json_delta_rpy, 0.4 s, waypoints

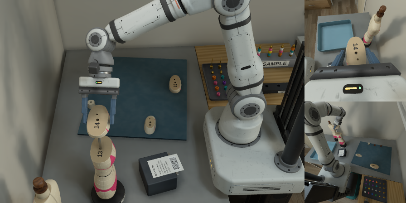R 533 153 387, 7 66 -75, 100 -3 6, 66. Base. Camera 404 871 1153, -2 -72 -70, -100 4 0

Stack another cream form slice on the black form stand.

{"arm": {"position": {"x": 1.8, "y": 9.3, "z": -9.7}, "rotation": {"roll": 0.1, "pitch": -0.1, "yaw": -0.1}, "grip": 0.56}}
